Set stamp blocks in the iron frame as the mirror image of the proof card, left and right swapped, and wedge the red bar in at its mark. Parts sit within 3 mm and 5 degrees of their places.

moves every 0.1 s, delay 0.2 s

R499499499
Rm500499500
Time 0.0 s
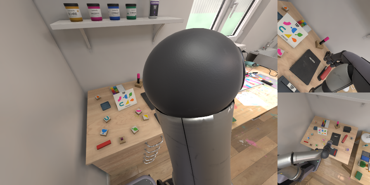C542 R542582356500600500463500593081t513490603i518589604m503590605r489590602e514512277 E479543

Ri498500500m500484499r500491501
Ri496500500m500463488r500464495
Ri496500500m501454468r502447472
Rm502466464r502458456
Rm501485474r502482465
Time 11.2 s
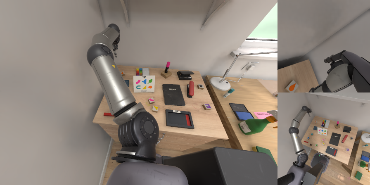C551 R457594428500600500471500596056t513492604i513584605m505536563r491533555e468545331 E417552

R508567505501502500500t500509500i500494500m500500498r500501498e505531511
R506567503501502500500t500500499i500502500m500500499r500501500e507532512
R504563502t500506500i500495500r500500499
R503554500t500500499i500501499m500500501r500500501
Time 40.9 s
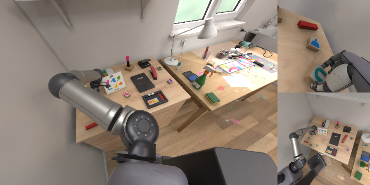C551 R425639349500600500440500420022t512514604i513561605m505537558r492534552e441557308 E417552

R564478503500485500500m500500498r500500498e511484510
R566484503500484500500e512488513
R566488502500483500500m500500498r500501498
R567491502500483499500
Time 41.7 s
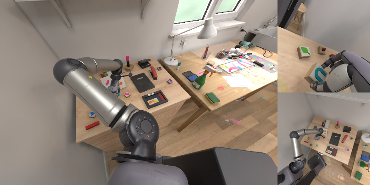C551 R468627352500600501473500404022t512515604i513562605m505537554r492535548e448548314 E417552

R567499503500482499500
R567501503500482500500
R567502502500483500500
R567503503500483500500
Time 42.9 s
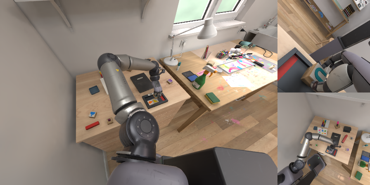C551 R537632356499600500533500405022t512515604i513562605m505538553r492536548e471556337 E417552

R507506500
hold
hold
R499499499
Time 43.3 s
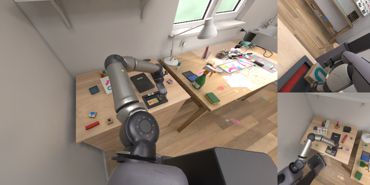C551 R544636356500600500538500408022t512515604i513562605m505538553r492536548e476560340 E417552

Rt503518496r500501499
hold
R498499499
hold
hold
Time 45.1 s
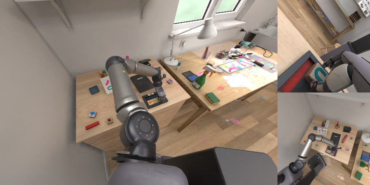C551 R542643355500600500540500409023t513515604i513562605m505538553r492537547e477562341 E417552

R499500499t500497500i501503500
Rt500497500i500504500
Rt500497500i500506500m500499504r500499504
Rt499499500i499506500m500499506
R499497499i499505500m500499506r500499504
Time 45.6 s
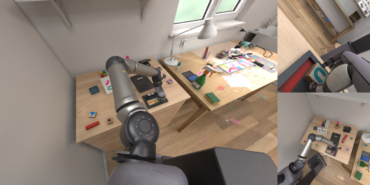C551 R542644355500600500540500409028t513511604i513565605m505538553r492537547e477562341 E417552

R494486497500503500500m500500505r500499504
R486473494500508500500i500501500r500499504e489487493
R470469488500516500500i500499500m500500502r500499503e481483488
R455473483500524500500t500495500i500503500r500499502e476481484
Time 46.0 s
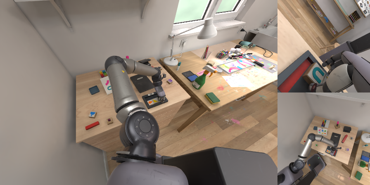C551 R541641354500600499539499408031t512510604i512571605m505536561r492535553e476561341 E417552

R444481480500529500500m500500501
R440487478500531500500i500503500
R438492477500532500500
R438495477500532501500
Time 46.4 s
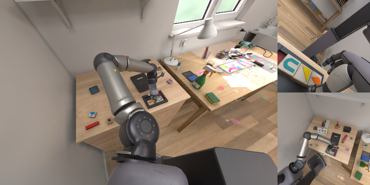C551 R526633349500600500511500401036t512506604i512573605m505536562r492534555e468555336 E417552

R438498477500533501500
R438500477499533501500
R438502477499533500500
R438504477500532500500
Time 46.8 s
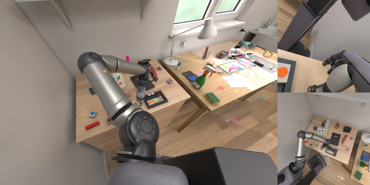C551 R505631341500600501473501404038t512505604i512574605m505537562r492534555e459550327 E417552

R441507478500531500500e484485472
R446510480500529500500
R457513484500523501500
R469514488500517501500
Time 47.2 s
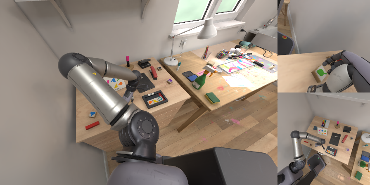C551 R484633334501600500439501421038t512505604i512574605m505537562r492534555e452545317 E417552

R483511493
R492505497500504500500
R498501498500501500500
hold
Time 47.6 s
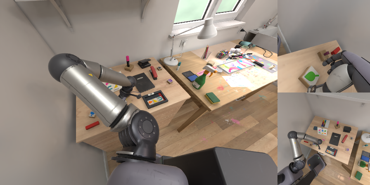C551 R473637330500600500425500434038t512505604i512574605m505537562r492534555e449543312 E417552

hold
hold
hold
R501500500
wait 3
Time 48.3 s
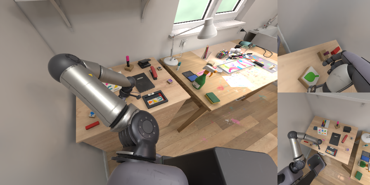C551 R473637330500600500424500435038t512505604i512574605m505537562r492534555e449543312 E417552

R501505499500501500500t500501500i500499500
R500512499t501506500i501495500m500500499
R500516499t500504500i500497500m499500500
R500516499t500504500i500496500m499500500
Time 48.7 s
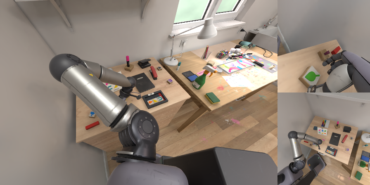C551 R473638330500600500424500435037t512505604i512574605m505537562r492534555e449543313 E417552

R500513499t500509500i500491500m500500499r500500499
R500509499t500504500i500495500m501500500r500500501
R500505499t500503500i500495500r500500501
Rt500499500i500499500
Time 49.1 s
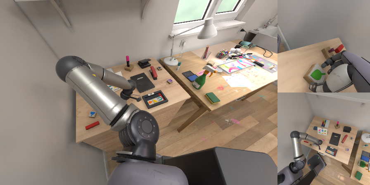C551 R473644330500600500424500435025t513514604i513565605m505537562r492534555e450547316 E417552

Rt501507499i501492499m500500499r500500499
Rt501514498i502486498m500500497r500500497
Rt501517497i502483497
R501497500500499500500m500500497r500500497
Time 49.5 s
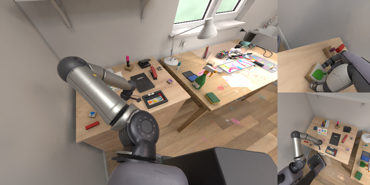C551 R473645330500600500424500435023t513514604i513563605m505537561r492534555e450548316 E417552

R504483502500494500500t501518496i501483496m500500497
R509468504500486500500r500500498
R516462508500473500500m500500497r500500498
R522464512500462500500
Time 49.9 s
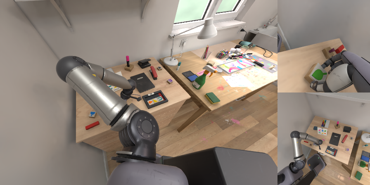C551 R474642331500600500427500432022t513515604i513562605m506537557r492534552e450547316 E417552

R526472515500455500500m500500498r500500498
R528479516500453500500
R529485515500452500500i503483496m500501498r500501498
R528489515500452500500
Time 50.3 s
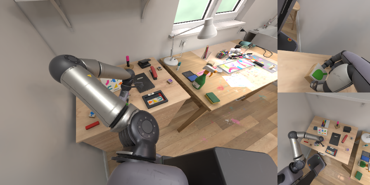C551 R482631335500600500463500407022t513515604i512562605m506537555r492534549e449544312 E417552

R528492515500452499500
R528495515500452499500
R528497515500452500500r500501499
R528498515500452500500e497497493
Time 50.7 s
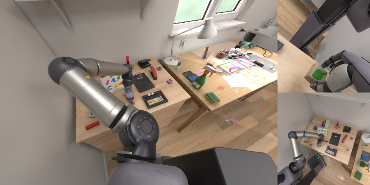C551 R492627341500600500521500402022t513515604i513562606m506538553r492535548e447545312 E417552

R528499515500452500500e495500492
R528501515501452500500e490507489
R528502515501452500500e488514489
R528503515501452499500
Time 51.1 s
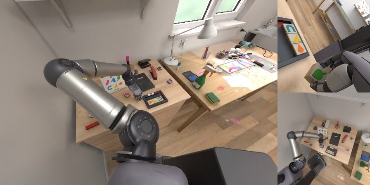C551 R501627347499600500571500430022t513515604i513562606m506538553r492536547e446545309 E417552

R527505515500452499500e501497499
R528507515500452499500e509488507
R528510514500454500500e521477517
R526512514501457500500
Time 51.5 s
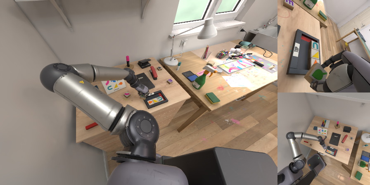C551 R511628352500600500598500481022t513515604i513562606m506538553r492536547e444547307 E417552

R521517511501465500500
R515519507501474500500
R508515503500485500500
hold
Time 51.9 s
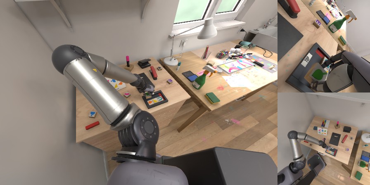C551 R520633357500600500596501530022t513515604i513562606m506538553r492536547e454538315 E417552

hold
hold
hold
R499505500498501498500
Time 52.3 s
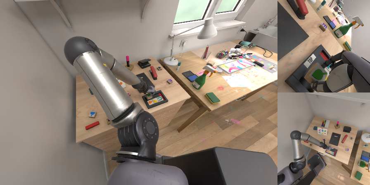C551 R521636358500600500592500539022t513515604i513562606m506538553r492536547e461535320 E417552

R499510500495501496500
R499510499t502518496r500501500
R500507497497501498500
R501504496
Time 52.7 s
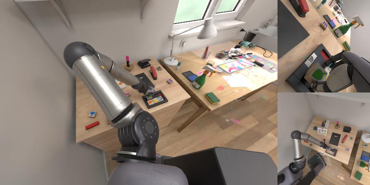C551 R521638358502600496593499538022t513515604i513562606m506538553r492536547e458538320 E417552

R501503497
R501504498501500501500
R500505499502500501500
R499506498504500502500
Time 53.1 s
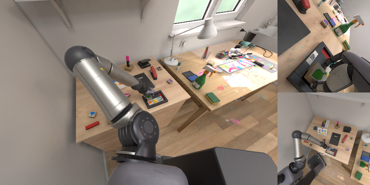C551 R521640357503600495593499537022t513515604i513562606m506538553r492537547e457542321 E417552

R498506497505500502500
R498505497505500502500
R499504498
R499502499
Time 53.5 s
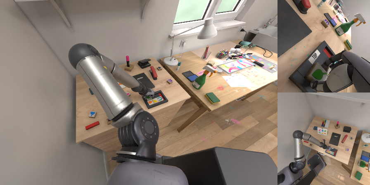C551 R521643357501600499593499537022t513515604i513562606m506538553r492537547e459541322 E417552

R499501499500500500500
hold
hold
hold
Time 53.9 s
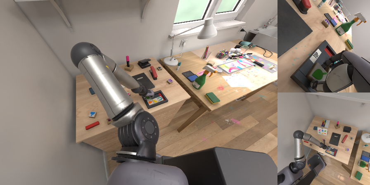C551 R520643357500600501593499537022t513515604i513562606m506538553r492537547e461540323 E417552

Rt501509499i500491499
R500500499t501500500i500499500
Rt500498500i500501500
Rt500497500i501502500
Rt500496500i501503500
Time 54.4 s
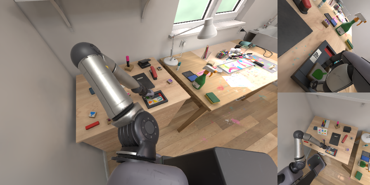C551 R520643357500600501593499537024t513514604i513564606m506538553r492537547e461540323 E417552

Rt500495500i500505500m500499502r500499502
Ri499503500m500500505r500499504
R499498499500501500500t499496500m500500505r500499504
R493486497500505500500t499497500m500500505r500499505
R483473494500511500500t500499500m500500504r500499504e461507463
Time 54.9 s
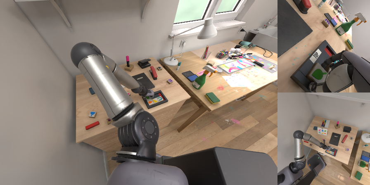C551 R520644357500600501593499537029t513511604i514568606m506537554r492536548e461540324 E417552

R465469489500520500500t500501500m500499504r500499503e439527440
R449475484500529500500t500496500i500505499r500499502e435545430
R438484480500535500500e448549433
R436489477499539499500e467540446
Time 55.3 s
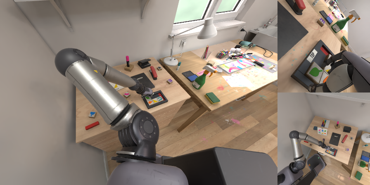C551 R515637355500600501597500526032t513508604i513569606m506537561r492534554e449542313 E417552

R436493476499540500500i500502500
R436494477499540500500
R435495478500540500500
R435496478499540500500
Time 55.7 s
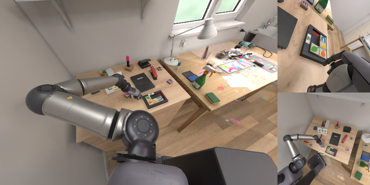C551 R494632348500600501598500482038t513505604i513574605m506536562r492534555e435557292 E417552

R436498478499540500500
R436499478499540500500
R435500478500540501500
R435501478500540501500
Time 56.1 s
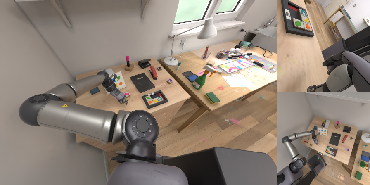C551 R471631341501600500579499439039t513504604i513574605m506536562r492534555e434559287 E417552

R435503478500540501500
R436504478500539501500e502492502
R438506479500538501500e503489504
R442508481500536501500e502492502
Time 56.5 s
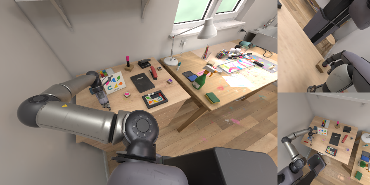C551 R449632333501600500542500409039t513504604i513574605m506536562r492534555e434559286 E417552

R452511484500530501500e501497502
R464512488500523501500e500501501
R480509493500514501500e500501501
Re500501501
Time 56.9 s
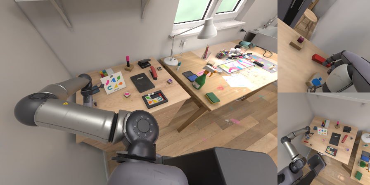C551 R428635326501600500501500400039t513504604i513574605m506536562r492534555e434557286 E417552

R498501499
hold
hold
R501505499t500501500i500499500
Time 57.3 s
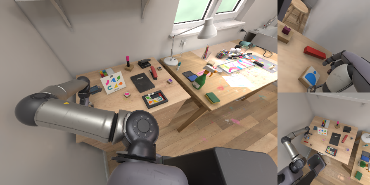C551 R423638324500600500489500401039t513504604i513574605m506536562r492534555e434557286 E417552

R501511499500501500500t500506500i500494500m500500499
R501516499t500504500i500496500m500501500
R500516500t500504500i500496500
R500513499t500509500i500491500m500500499r500500498
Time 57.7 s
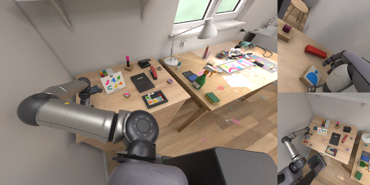C551 R423640324500600499489499401034t513507604i513571605m506536562r492534555e434558287 E417552

R500509499t500504500i500495500m499500500r500500501
Rt500503500i500495500r500500501
Rt500499500i500499500m500500501
Rt500506499i500493499m501500500r500500499
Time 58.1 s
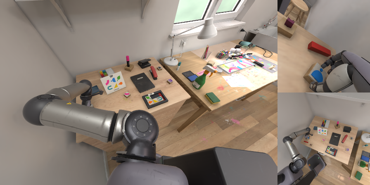C551 R423645324500600499488499401025t513513604i513564605m505537562r492534555e434561288 E417552

Rt501513498i501487498m500500497r500500497
Rt501517497i502484497
R502497499501499500500m500500497r500500497
R507485501501496500500t501518497i502483496m500500497
R515471504500492500500r500500498
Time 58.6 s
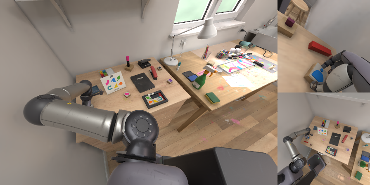C551 R423645325500600499488500401022t513514604i513562605m505537559r492534553e434561288 E417552

R530465509500485500500m500500497r500500498
R543466514500478500500
R553472517500472500500m500500498r500500498
R558478519500469500500m500500498r500501498
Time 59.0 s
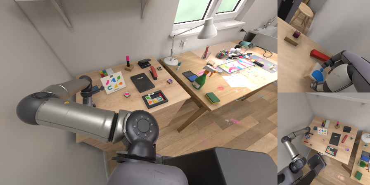C551 R430636327500600500500500400022t512515604i513562605m505537556r492534550e434557287 E417552

R560483519500467500500
R561487520500467499500
R561490520500467499500m500501499r500501499
R562493520500466499500
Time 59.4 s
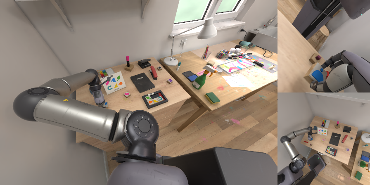C551 R449629334499600500537501407022t512515604i513562605m505537554r492535548e436553288 E417552

R562495520500466499500
R562496520500466499500
R562498520500466499500
R562499520500466499500
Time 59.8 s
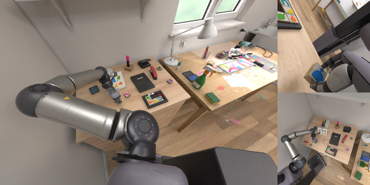C551 R470627341499600500570500429023t513515604i513562605m505538553r492535547e436552290 E417552

R563501521501466499500
R563502521501466499500
R563503521501466499500
R562504520501466499500
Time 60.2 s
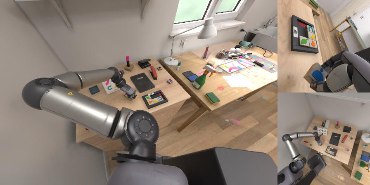C551 R492627349500600500592500462023t513515604i513562605m505538553r492535547e438551295 E417552

R562506520501466499500
R561507520501467500500e539476547
R559510520501468499500
R555513518501471499500
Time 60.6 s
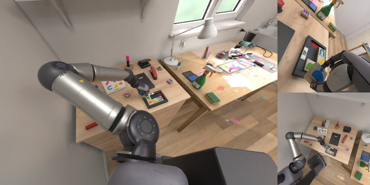C551 R513628356500600500600500502022t513515604i513562605m505538553r492535547e444545306 E417552

R543517513501477499500
R531518508501484499500
R516513504501491499500
hold
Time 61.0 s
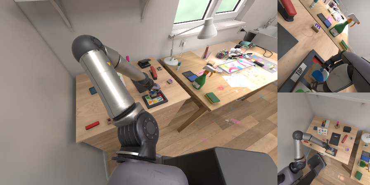C551 R530633362499600500594501533022t513515604i513562605m505538553r492535547e464535323 E417552

hold
hold
hold
R500505501497500499500
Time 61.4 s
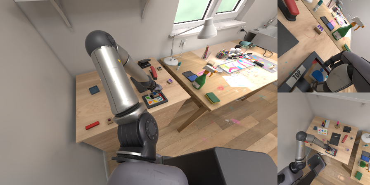C551 R533636363500600500592500538023t513515604i513562605m505538553r492535547e473534328 E417552

R500510501495500497500
R500511499495500497500
R500507497
R501504496
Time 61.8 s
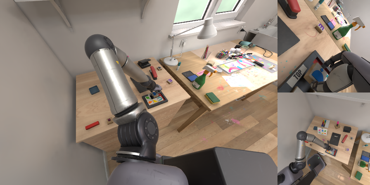C551 R533638363502600497592499539023t513515604i513562605m505538553r492535547e471537328 E417552

R501502497
R500504498501500501500
R500505499502500501500
R500507499504500502500
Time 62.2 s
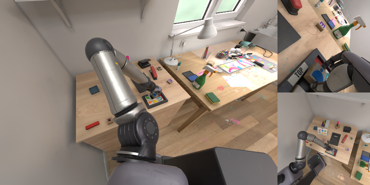C551 R534640362503600495592499539023t513515604i513562605m505538553r492535547e470539330 E417552

R501507498505500502500
R500506498504500502500
R500504499
hold
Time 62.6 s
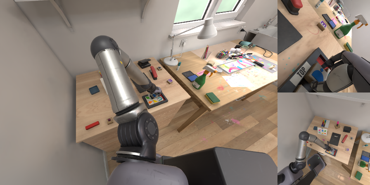C551 R534643362501600499592500538023t513515604i513562605m505538553r492535547e474538331 E417552

R499500500501500500500
hold
hold
R500499499
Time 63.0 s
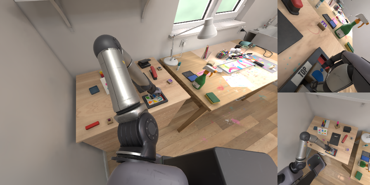C551 R534644362500600501592500539023t513515604i513562605m505538553r492535547e476538332 E417552

Rt501513498i502487498r500501499
Rt500505499i500496499r500501500
R500500499t500499500i500501500r500499500
Rt500498500i500502500r500499501
R500499499500500501500t500497500i500503500
R500496500497500506500t500496500i500504500
